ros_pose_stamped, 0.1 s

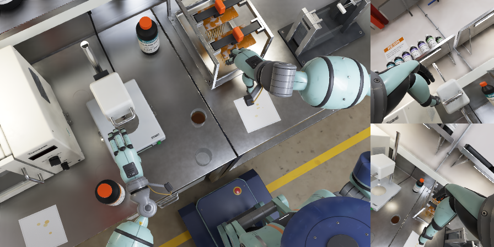R 519 -61 504, 0 0 -100, 100 0 0, 96, tips 15 -12 123, 21 106 124, 4 106 125, -13 107 122. L 551 306 384, 83 -7 -55, -55 3 -84, 42, tips 15 -19 125, 21 -75 125, 4 -76 125, -12 -76 122. Camera 249 270 1471, 23 -13 -97, -48 -88 1
right_pose: {position: {x: 0.5190, y: -0.0614, z: 0.5038}, orientation: {x: 0.707, y: 0.707, z: -0.001, w: 0.001}}
right_gripper: {position: 0.0960}
right_thumb: {thumb_x: 0.0149, thumb_y: -0.0120, thumb_z: 0.1231}
right_index: {index_x: 0.0211, index_y: 0.1056, index_z: 0.1242}
right_middle: {middle_x: 0.0039, middle_y: 0.1063, middle_z: 0.1253}
right_ring: {ring_x: -0.0126, ring_y: 0.1067, ring_z: 0.1216}
left_pose: {position: {x: 0.5509, y: 0.3061, z: 0.3845}, orientation: {x: -0.598, y: 0.644, z: -0.354, w: 0.319}}
left_gripper: {position: 0.0417}
left_thumb: {thumb_x: 0.0150, thumb_y: -0.0186, thumb_z: 0.1246}
left_index: {index_x: 0.0210, index_y: -0.0748, index_z: 0.1253}
left_middle: {middle_x: 0.0042, middle_y: -0.0757, middle_z: 0.1250}
left_ring: {ring_x: -0.0124, ring_y: -0.0763, ring_z: 0.1216}

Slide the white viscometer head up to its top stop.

right_pose: {position: {x: 0.5193, y: -0.0615, z: 0.5037}, orientation: {x: 0.707, y: 0.707, z: 0.000, w: 0.000}}
left_pose: {position: {x: 0.5682, y: 0.2926, z: 0.3572}, orientation: {x: -0.567, y: 0.624, z: -0.402, w: 0.358}}
left_gripper: {position: 0.0422}
left_thumb: {thumb_x: 0.0149, thumb_y: -0.0174, thumb_z: 0.1243}
left_index: {index_x: 0.0209, index_y: -0.0750, index_z: 0.1253}
left_ring: {ring_x: -0.0124, ring_y: -0.0761, ring_z: 0.1216}
